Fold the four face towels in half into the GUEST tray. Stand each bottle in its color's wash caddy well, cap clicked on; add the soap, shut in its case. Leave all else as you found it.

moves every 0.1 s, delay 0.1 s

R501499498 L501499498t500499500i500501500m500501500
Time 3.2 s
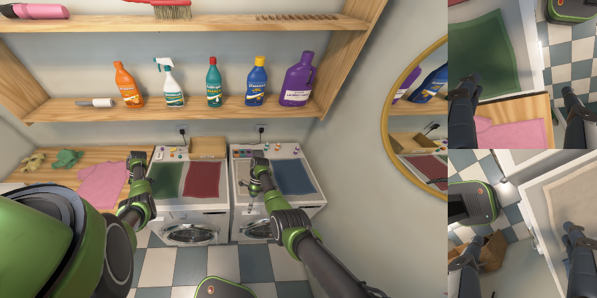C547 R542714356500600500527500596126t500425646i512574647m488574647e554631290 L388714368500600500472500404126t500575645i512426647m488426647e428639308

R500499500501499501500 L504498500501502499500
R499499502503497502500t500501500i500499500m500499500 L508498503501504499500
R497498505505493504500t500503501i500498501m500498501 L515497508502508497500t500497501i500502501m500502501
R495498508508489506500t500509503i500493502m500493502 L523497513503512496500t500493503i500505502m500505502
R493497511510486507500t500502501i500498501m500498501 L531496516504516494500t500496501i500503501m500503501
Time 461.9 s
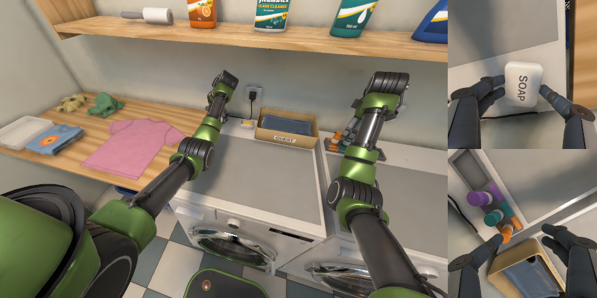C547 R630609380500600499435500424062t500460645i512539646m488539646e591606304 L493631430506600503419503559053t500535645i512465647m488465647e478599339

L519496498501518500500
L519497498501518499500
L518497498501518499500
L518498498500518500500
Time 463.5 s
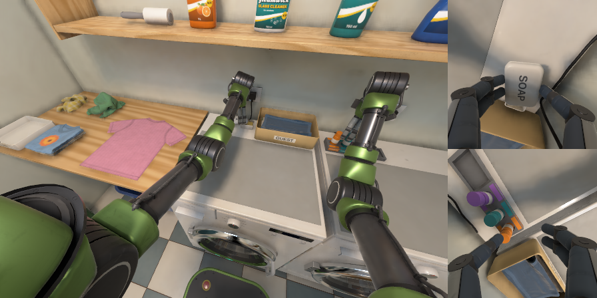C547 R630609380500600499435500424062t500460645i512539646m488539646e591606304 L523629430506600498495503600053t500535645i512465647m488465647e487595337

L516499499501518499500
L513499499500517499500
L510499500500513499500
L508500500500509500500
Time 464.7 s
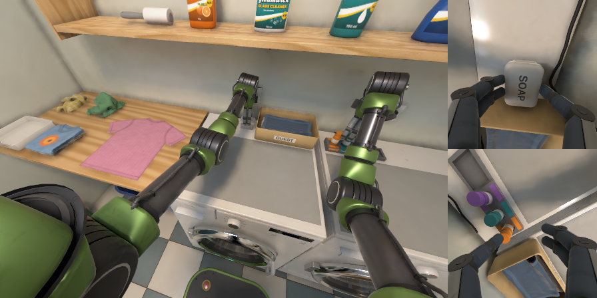C547 R630609380500600499435500424062t500460645i512539646m488539646e591606304 L532631431506600496522503597053t500535645i512465647m488465647e489589338

hold
hold
hold
hold
L498499498501500500500
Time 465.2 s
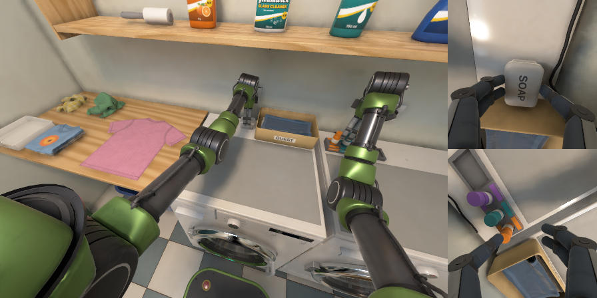C547 R630609380500600499435500424062t500460645i512539646m488539646e591606304 L533632431506600496523503597053t500535645i512465647m488465647e489588338

L498500498
L498501498
L498501498
L498502498
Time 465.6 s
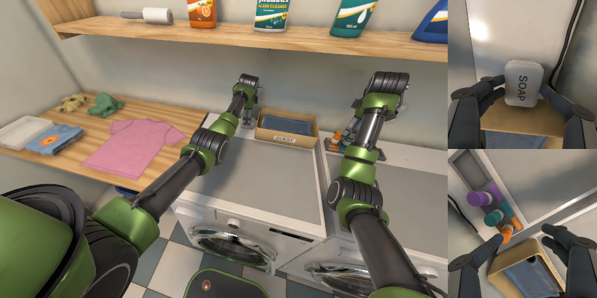C547 R630609380500600499435500424062t500460645i512539646m488539646e591606304 L532632431506600497523502597053t500535645i512465647m488465647e489589338

L498502498
L499502498
L499502498
hold
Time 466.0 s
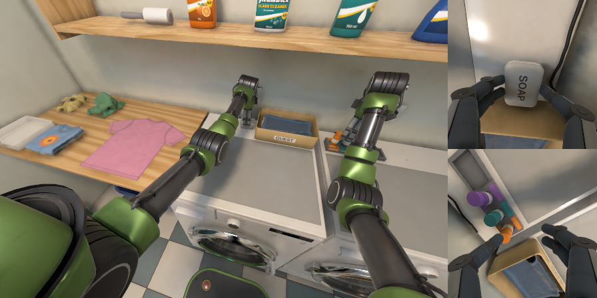C547 R630609380500600499435500424062t500460645i512539646m488539646e591606304 L532633431506600497523502597053t500535645i512465647m488465647e489590338

hold
hold
L498501498
L498502498
L498503498
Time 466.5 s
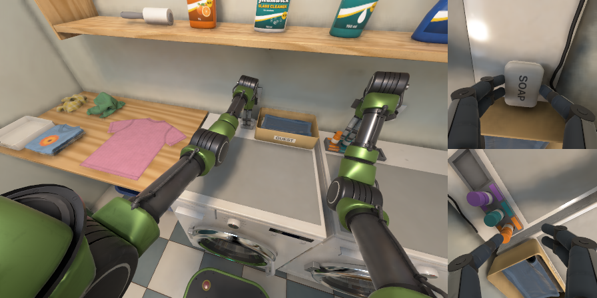C547 R630609380500600499435500424062t500460645i512539646m488539646e591606304 L532634431506600497523502597053t500535645i512465647m488465647e489590338

L499503498
hold
hold
hold
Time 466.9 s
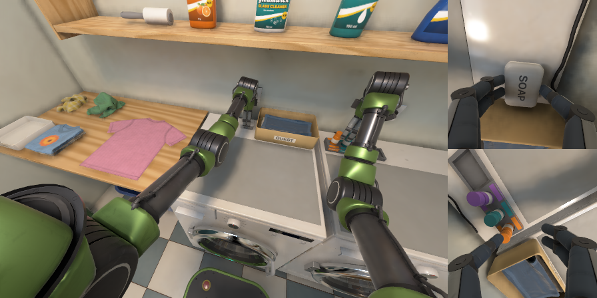C547 R630609380500600499435500424062t500460645i512539646m488539646e591606304 L532635431506600497523502597053t500535645i512465647m488465647e489590338

Lt500491499i500509498m500509498
Lt500497500i500503500m500503500
Lt500501500i500499500m500499500
Lt500502500i500497500m500497500
Lt500502500i500497500m500497500
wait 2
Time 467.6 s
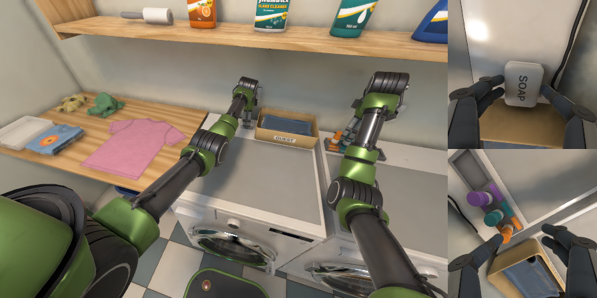C547 R630610380500600499435500424062t500460645i512539646m488539646e591606304 L532635431506600497523502597058t500538645i512463647m488463647e489591338

Lt500501500
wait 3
L498498498
L498497498t500501501
L499495498
L499494498
L499493498
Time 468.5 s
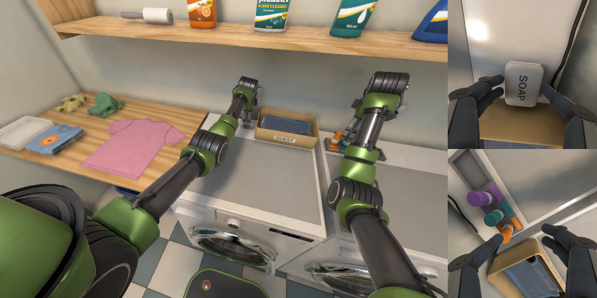C547 R630609380500600499435500424062t500460645i512539646m488539646e591606304 L532634431506600497523502597060t500540646i512462647m488462647e489591337

L499493498
L499493499
L499494499t500499500i500501500m500501500
L498495498t500495499i500503500m500503500
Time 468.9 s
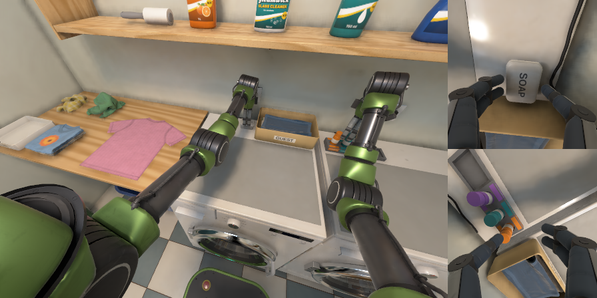C547 R630609380500600499435500424062t500460645i512539646m488539646e591606304 L532632431506600497523502597061t500540646i512462647m488462647e489590338

L498496498t500497500
L499496498501500501500t500494499i500505499m500505499
L499497498501500502500t500485497i500513498m500513498
L500497498501500503500t500495500i500505500m500505500
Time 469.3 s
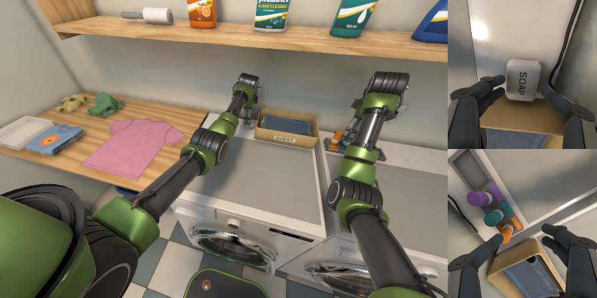C547 R630609380500600499435500424062t500460645i512539646m488539646e591606304 L532631431505600497523502597054t500536645i512465646m488465647e489589338

L500498498501500503500t500494499i500505500m500505500
L500498498501500503500t500486497i500512498m500512498
L499498498501499503500t500497500i500502500m500502500
L499498498t500488497i500510498m500510498
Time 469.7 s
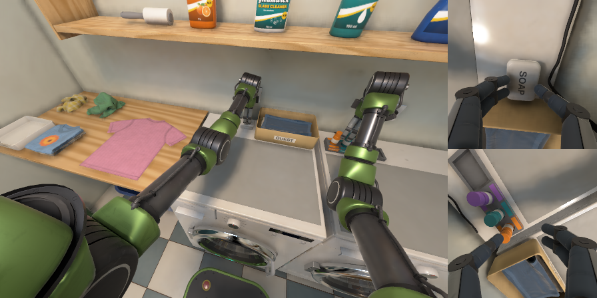C547 R630610380500600499435500424062t500460645i512539646m488539646e591606304 L533631431501600498523502597029t500522643i512476645m488476645e490588338

L499499498501500501500t500508503i500496502m500496502
Lt500507502
Lt500505502i500497501m500497501
Lt500501501
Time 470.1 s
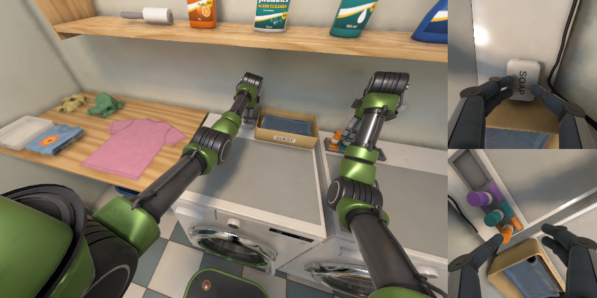C547 R630609380500600499435500424062t500460645i512539646m488539646e591606304 L533631431500600499523501597031t500524645i512476646m488476646e491588337

Lt500497500i500503500m500503500
L498500498t500494498i500505499m500505499
Lt500497500i500502500m500502500
Lt500495499i500503499m500503499
L499500498t500488496i500509497m500509497
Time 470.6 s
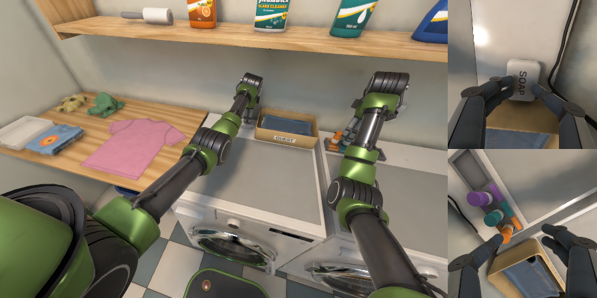C547 R630609380500600499435500424062t500460645i512539646m488539646e591606304 L533631431500600499523501597025t500521644i512479646m488479646e491588337

Lt500498500i500502500m500502500
L499500498t500492498i500507499m500507499
Lt500507503i500496502m500496502
hold
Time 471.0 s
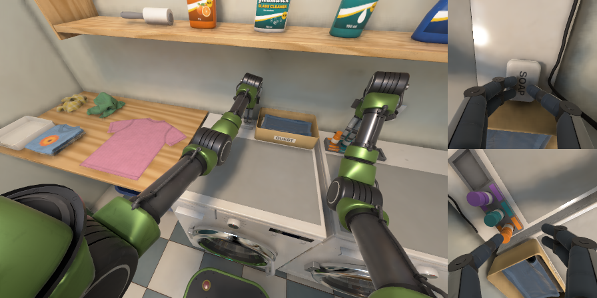C547 R630609380500600499435500424062t500460645i512539646m488539646e591606304 L533631431500600499523501597015t500515643i512483645m488483645e491589337

hold
hold
hold
hold
L498500498
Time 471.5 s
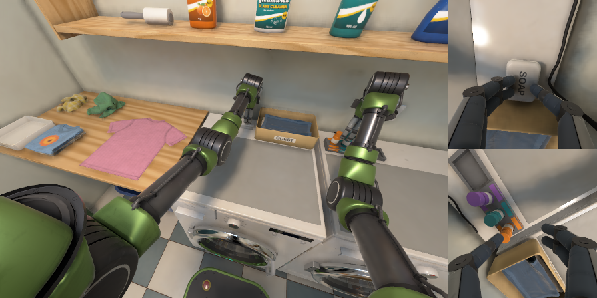C547 R630609380500600499435500424062t500460645i512539646m488539646e591606304 L533631431500600499523501597024t500521645i512480646m488480646e491589337

L498501498
L498503498
L499503498
L499504498
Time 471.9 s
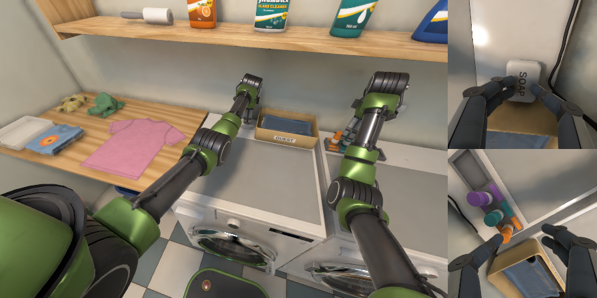C547 R630609380500600499435500424062t500460645i512539646m488539646e591606304 L533631431500600499523501597024t500521645i512480646m488480646e491589337

L499506498499500500500
L498507498t500502500
L498508498t500502501
L498510497
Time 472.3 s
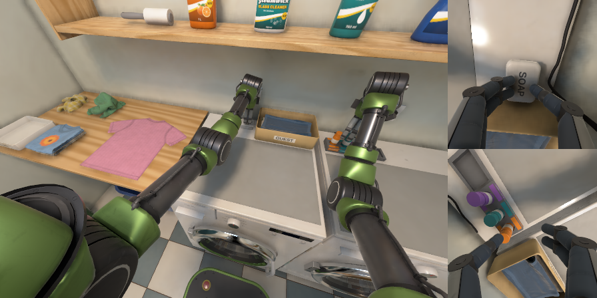C547 R630609380500600500435500424062t500460645i512539646m488539646e591606304 L533632432500600499523501597023t500520645i512480646m488480646e491588338

L498511497499500501500i500499501
L498512497t500503502m500499501
L498513497498500501500
hold
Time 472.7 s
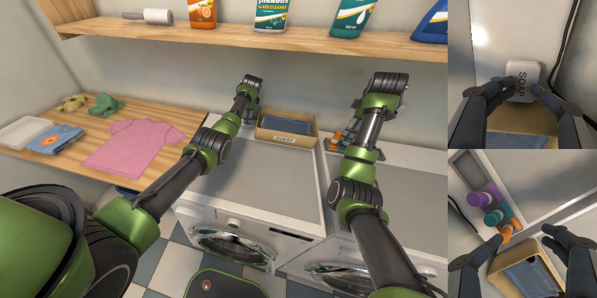C547 R630609380500600500435500424062t500460645i512539646m488539646e591606305 L533632432500600500523500597023t500520645i512480646m488480646e491588338

hold
L498514497t500504502
Li500499501
Lt500505502
hold
L498514497
